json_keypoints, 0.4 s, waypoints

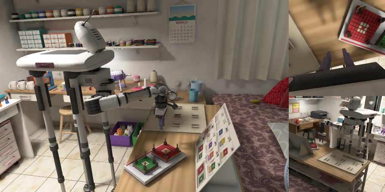R 657 -144 128, 1 -1 -100, 2 -100 1, 35. Base. Camera 923 -1232 723, -30 89 -34, 95 30 -5
{"arm": {"points": [656.7, -142.9, 247.7, 656.7, -116.7, 127.4, 658.0, -171.7, 128.0]}, "base": [0.0, 0.0, 0.000]}

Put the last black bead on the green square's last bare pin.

{"arm": {"points": [648.8, 9.2, 235.4, 637.7, 32.5, 115.2, 660.6, -16.0, 115.7]}}
